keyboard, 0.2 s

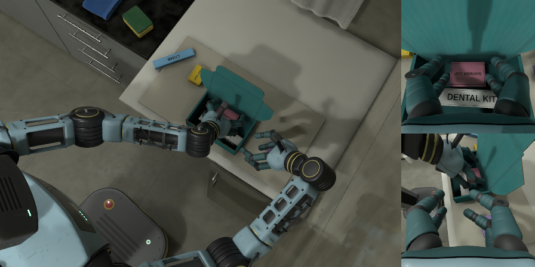R 165 1088 298, -52 67 53, 71 0 70, 42, tips 19 -48 131, 19 10 131, -19 -1 125, -19 -51 131. L 84 1176 417, 40 70 60, 83 0 -56, 78, tips 18 47 131, 19 -47 131, -19 -43 132, -19 42 132. Base. Camera 2045, 0 96 29, 100 0 0

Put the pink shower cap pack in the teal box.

R> x1 L> r2 middle 0 -1 0 ring 0 3 0
